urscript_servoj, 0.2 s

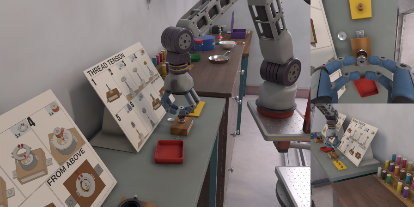R joints -38 24 96 0 60 -123, 751 341 74, -1 0 -100, -94 33 0, 25, tips 19 -21 131, 18 20 131, -18 13 128, -18 -13 128. Torso joints 276. Base. Camera 729 1150 484, 12 -90 -41, -99 -10 -7
servoj([-0.6648, 0.4168, 1.6758, 0.0022, 1.0546, -2.1428])
rq_move(205)
set_thumb([0.019, -0.021, 0.131])
set_index([0.018, 0.020, 0.131])
set_middle([-0.018, 0.013, 0.128])
set_ring([-0.018, -0.013, 0.128])
set_torso([0.276])
set_base([0.000, 0.000, 0.0000])

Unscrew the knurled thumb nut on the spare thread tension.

servoj([-0.6494, 0.4229, 1.6687, 0.0051, 1.0539, -1.6450])
rq_move(203)
set_thumb([0.019, -0.020, 0.131])
set_index([0.018, 0.021, 0.131])
set_middle([-0.018, 0.017, 0.129])
set_ring([-0.018, -0.018, 0.129])
set_base([0.000, 0.000, 0.0004])
